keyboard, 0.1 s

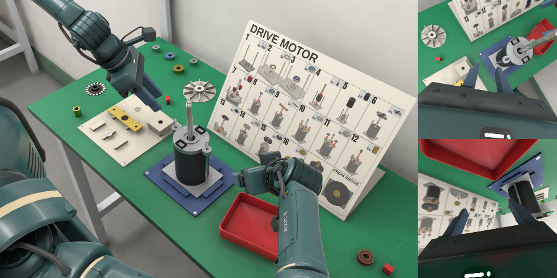R 104 676 544, -18 72 67, -96 0 -27, 90. L -119 612 703, 52 85 2, 5 -1 -100, 36. Base. Camera 1587, 0 73 69, 100 0 0

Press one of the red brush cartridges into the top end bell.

L> f13 w20 q1 j1 x2
